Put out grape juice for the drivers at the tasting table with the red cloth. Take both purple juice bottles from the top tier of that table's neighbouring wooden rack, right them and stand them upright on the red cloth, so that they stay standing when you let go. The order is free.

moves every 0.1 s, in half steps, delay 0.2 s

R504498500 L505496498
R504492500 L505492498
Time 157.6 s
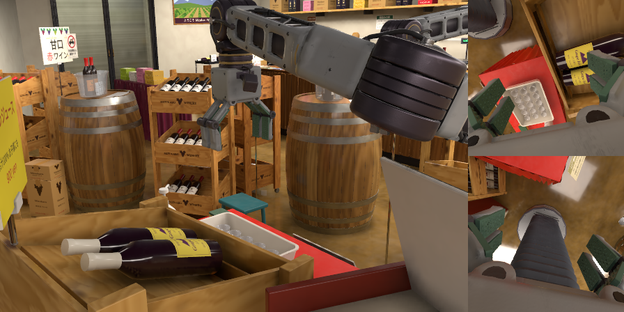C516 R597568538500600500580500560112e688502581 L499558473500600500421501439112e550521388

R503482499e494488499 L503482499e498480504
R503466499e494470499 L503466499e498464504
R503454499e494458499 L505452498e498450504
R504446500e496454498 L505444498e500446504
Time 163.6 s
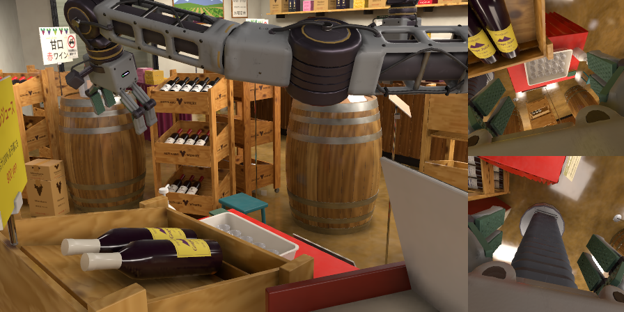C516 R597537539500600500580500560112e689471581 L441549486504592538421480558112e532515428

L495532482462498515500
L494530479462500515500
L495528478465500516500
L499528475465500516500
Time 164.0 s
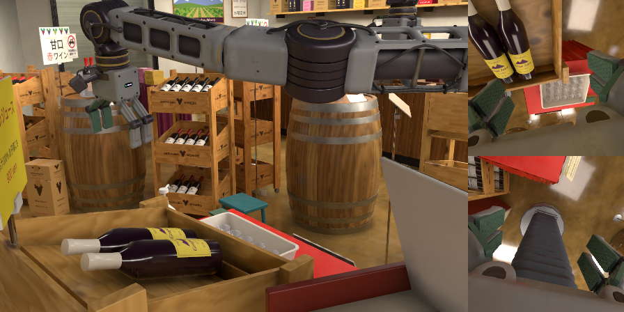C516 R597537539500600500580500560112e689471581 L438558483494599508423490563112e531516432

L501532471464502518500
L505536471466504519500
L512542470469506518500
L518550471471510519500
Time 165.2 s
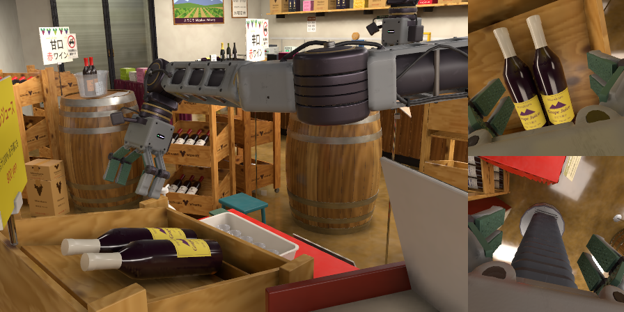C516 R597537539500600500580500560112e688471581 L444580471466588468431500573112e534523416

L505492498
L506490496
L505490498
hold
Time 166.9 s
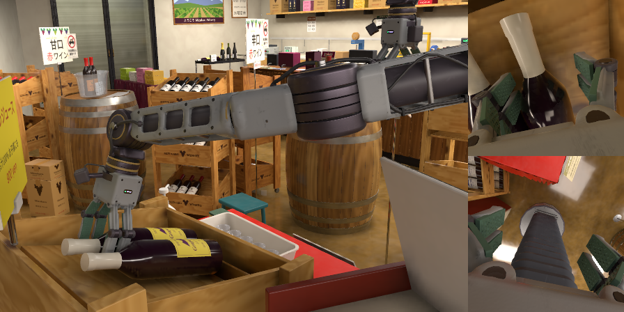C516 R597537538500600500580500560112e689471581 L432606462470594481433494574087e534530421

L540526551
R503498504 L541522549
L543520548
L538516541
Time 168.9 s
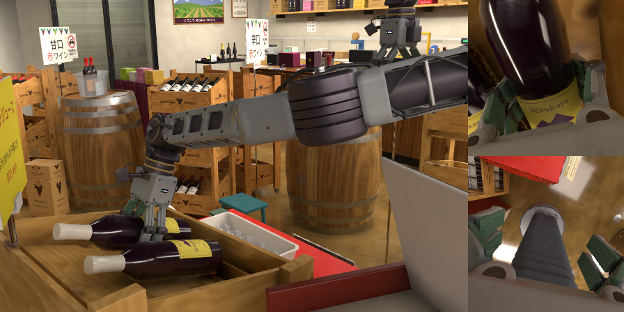C516 R596537539500600500580500560112e689471581 L444605477468592479433494574072e534529418

L508406502489498514500e494480508
L505420504489498513500
L504448502
L504474502
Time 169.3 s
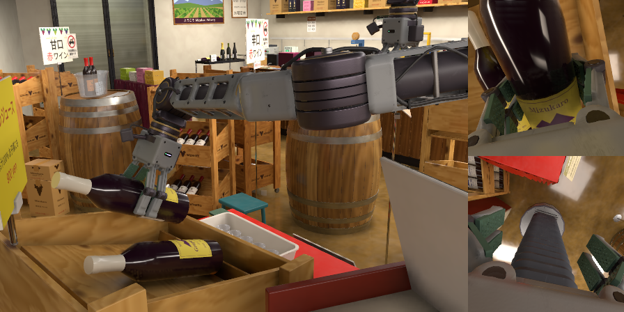C516 R597537539500600500580500560112e689471581 L445586477459587471433493574072e534524416

L504488500499500502500
L506488501
hold
hold
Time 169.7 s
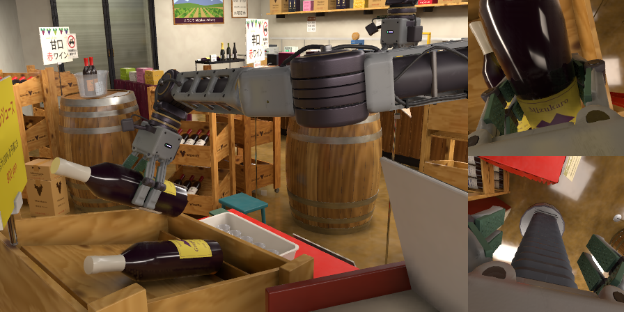C516 R596537538500600500580500560112e689471581 L445585477458586470433493574072e534524416

hold
L506486501
hold
hold
hold
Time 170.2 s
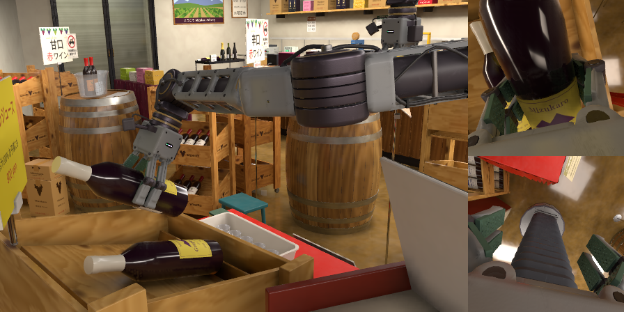C516 R596537539500600500580500560112e689471581 L445584477458586470433493574072e534524416

L523484536498506504500
L539480570495510506500
L553482597494516513500
L556486599493518514500
L562492597495522515500
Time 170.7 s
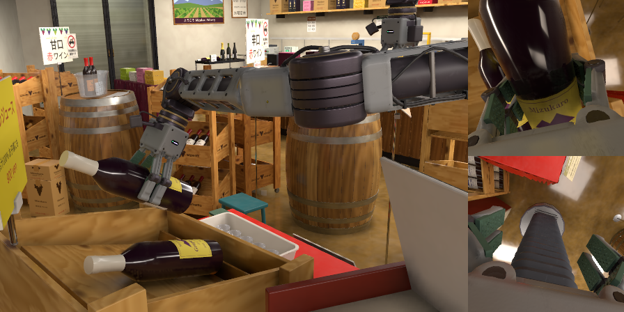C516 R596537538500600500580500560112e689471581 L449583486454583470437493577072e533525421

L566496592497524516500e497508538
L571504588498526519500e498508537
L574508585499526520500e499514539
L575512583499526520500e500518536
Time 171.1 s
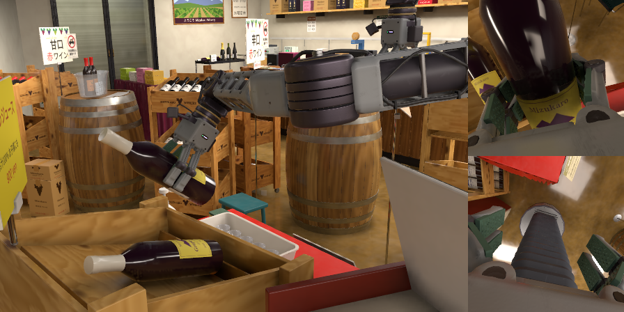C516 R597537539500600500580500560112e689471581 L462584507439575476452489587072e532526427

L577514584499528520500e500516540
L579518581501528521500
L578518578501526521500
L578522578501526521500
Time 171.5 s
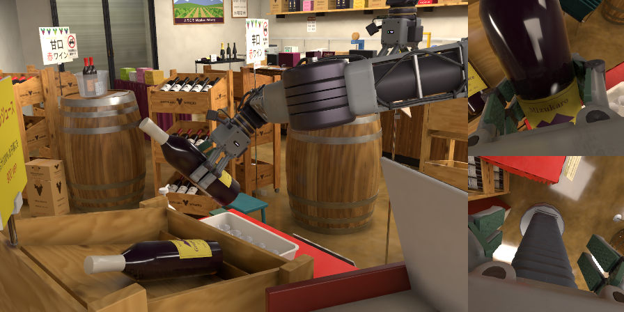C516 R597537538500600500580500560112e689471581 L477589526424564489473484595072e532530434

L579524576501526521500
L579526574501526521500
L579526576501526521500e515526565
L579528576499524520500e519526570
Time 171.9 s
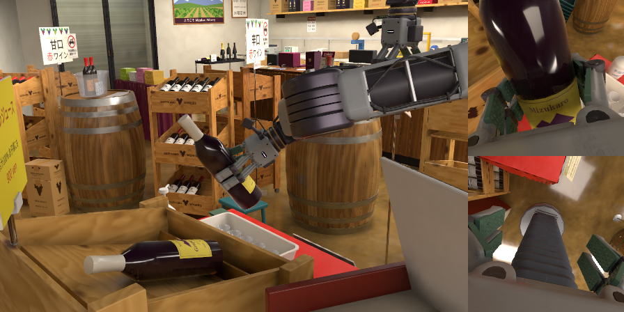C516 R597537539500600500580500560112e688471581 L493596543414551505494481598072e534537445

L578528573499524520500e523530567
L579532572499526520500e527532567
L579534570498526521500e532534567
L580532568500526522500e536534567
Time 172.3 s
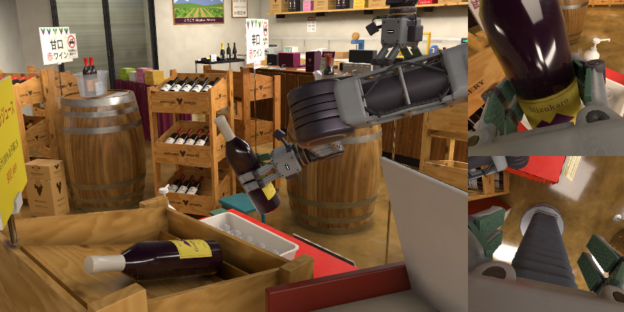C516 R597537539500600500580500560112e688471581 L509604559409537521515482597072e539543459

L581534566500528522500e540534564
L582536564498528523500e544534561
L580536564498528523500e549534559
L580542559500530522500e552538557
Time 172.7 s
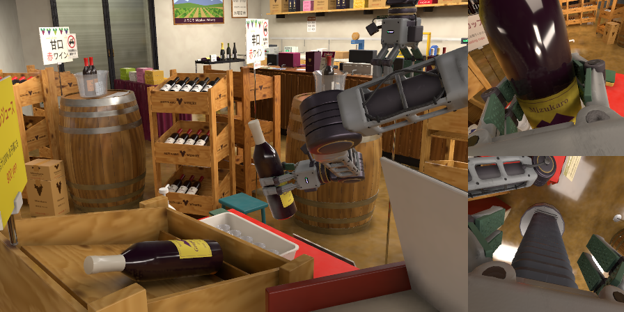C516 R597537539500600500580500560112e688471581 L528615576411519541540488591072e547550473

L577548556500530522500e558538550
L569562549498528521500e566548548
L559570540500524518500e574552545
L540576524499516511500
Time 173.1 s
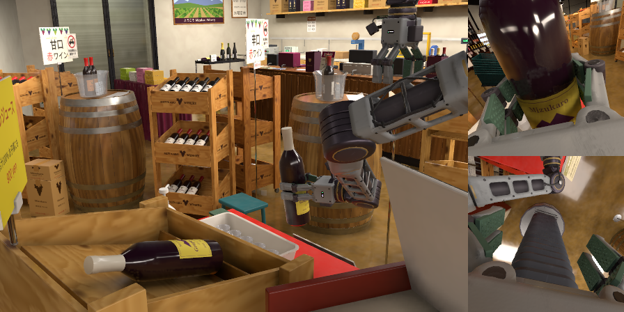C516 R597537539500600500580500560112e688471581 L542625588419506558558495582072e560559484

L522570511499510506500
L509566504
L505558498
L502550496498500499500
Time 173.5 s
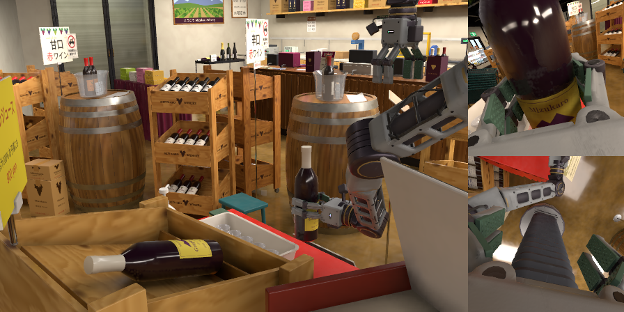C516 R597537539500600500580500560112e688471581 L550644594426498567567500574072e576571489

L498538495
L498524495
L496508494
hold
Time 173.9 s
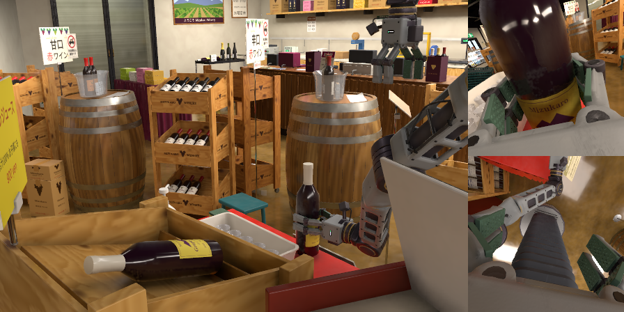C516 R597537539500600500580500560112e688471581 L550653594426498567567500574072e588577490

hold
hold
L497508492498498499530
hold
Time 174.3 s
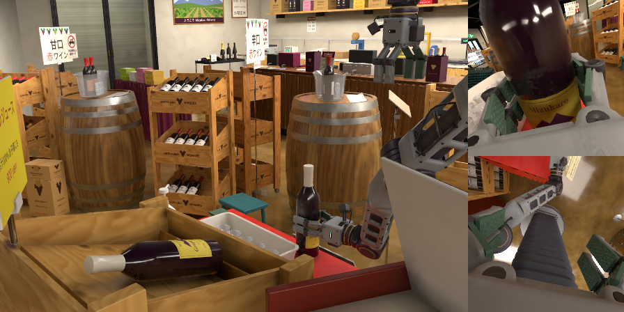C516 R597537539500600500580500560112e688471581 L550653594426498567567499574072e589578490

hold
hold
hold
hold
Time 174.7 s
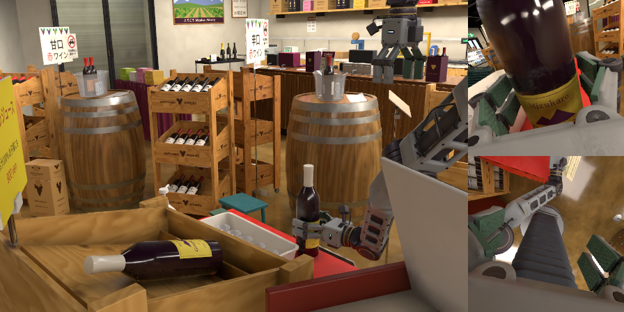C516 R597537539500600500580500560112e688471581 L550655594426498567567500574102e591578490

L504494493
L514488485
L526482475
L527478468500502500500
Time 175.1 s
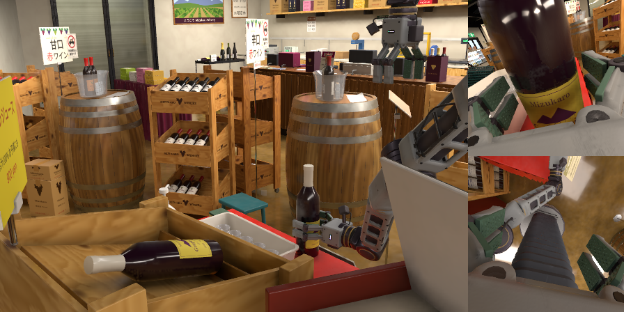C516 R597537539500600500580500560112e688471581 L550655593425499567567500575102e587578489

L520476463501504498500
L514472458500504496500e436472480
L510472456501504494500
L505474453501506494500
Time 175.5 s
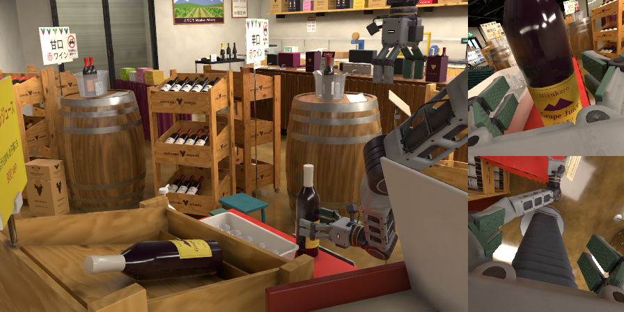C516 R597537539500600500580500560112e688471581 L555651586427500568568499573102e574573485

L487480440499510488500e430462461
L465488425498514481500e416448448
L446492418498516477500e414442434
L436494417496516476500e420440423
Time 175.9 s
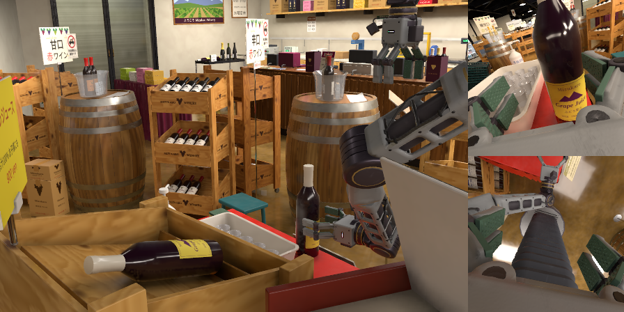C516 R597537539500600500580500560112e688471581 L554646575431507572572494569102e557564476

L429488423493512474500e426434419
L422482427490510475500e434430417
L422470435487506476500e445426417
L420460441485500475500e455424418
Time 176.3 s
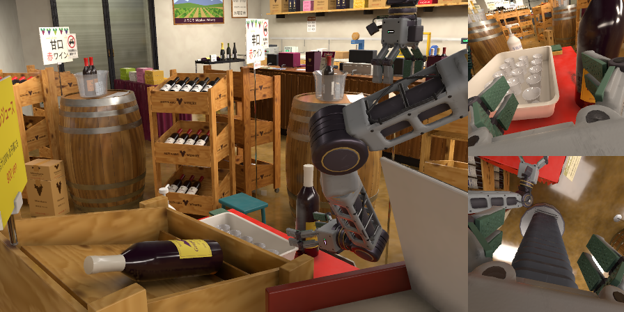C516 R597537538500600500580500560112e688471581 L540645558441522578576482562102e541550458

L417448451485494477500e464420423
L417442455484490479500e474428421
L422436460484486479500e485448412
L424432463485484480500e495466411
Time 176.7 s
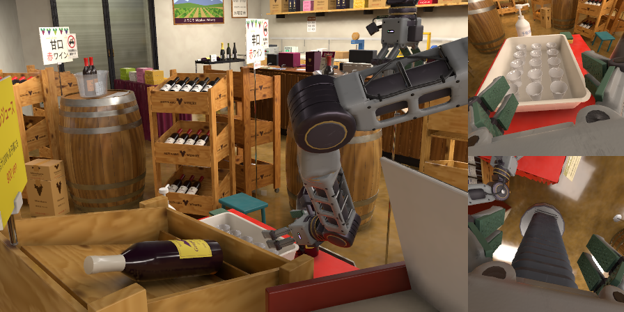C516 R597537538500600500580500560112e688471581 L523636546446540574572476565102e533533440

L426430464486482482500e498464430
L429430463486480482500
L431428464486478482500
L433430460486474484500
